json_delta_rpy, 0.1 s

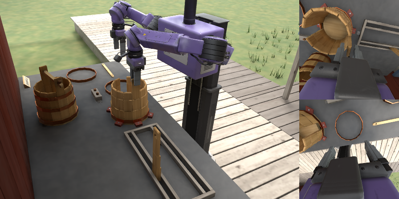R 330 -250 1053, 0 0 -100, -16 -99 0, 94. L 438 92 1035, 0 0 -100, 16 99 0, 30. Base. Camera 1002 1007 1595, -49 -70 -52, -82 57 1

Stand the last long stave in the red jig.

{"left": {"position": {"x": -0.7, "y": 0.5, "z": 5.9}}}
